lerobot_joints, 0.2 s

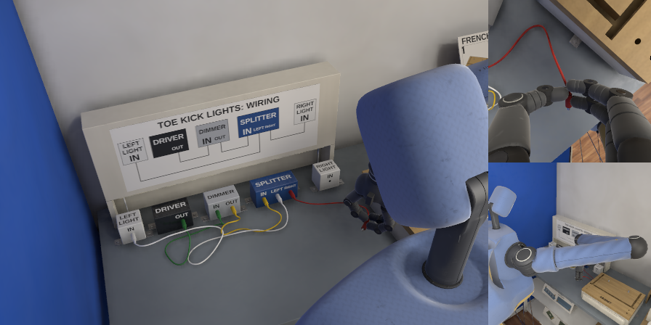R joints 116 57 -125 140 -71 -7 -40, 526 -309 90, 12 -2 -99, -87 -49 -9, 0, tips 0 -14 159, 15 4 159, -15 12 160. Torso joints 630. Base. Camera -168 310 1030, 73 -28 -63, -40 -91 -6
{"j1.pos": 116.4, "j2.pos": 56.8, "j3.pos": -124.8, "j4.pos": 140.3, "j5.pos": -71.4, "j6.pos": -7.3, "j7.pos": -40.3, "grip.pos": 0, "thumb_x.pos": 0.0, "thumb_y.pos": -13.5, "thumb_z.pos": 158.7, "index_x.pos": 15.2, "index_y.pos": 3.7, "index_z.pos": 159.3, "middle_x.pos": -15.2, "middle_y.pos": 12.1, "middle_z.pos": 160.5, "t1.pos": 630.4, "forward.pos": 0.0, "left.pos": 0.0, "turn_left.pos": 0.0}

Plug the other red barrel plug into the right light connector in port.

{"j1.pos": 115.8, "j2.pos": 56.5, "j3.pos": -124.5, "j4.pos": 139.6, "j5.pos": -71.1, "j6.pos": -10.6, "j7.pos": -24.8, "grip.pos": 0, "thumb_x.pos": 0.0, "thumb_y.pos": 1.6, "thumb_z.pos": 148.9, "index_x.pos": 15.2, "index_y.pos": -8.3, "index_z.pos": 152.3, "middle_x.pos": -15.2, "middle_y.pos": -2.1, "middle_z.pos": 152.9, "t1.pos": 631.3, "forward.pos": 0.1, "left.pos": 0.0, "turn_left.pos": 0.0}
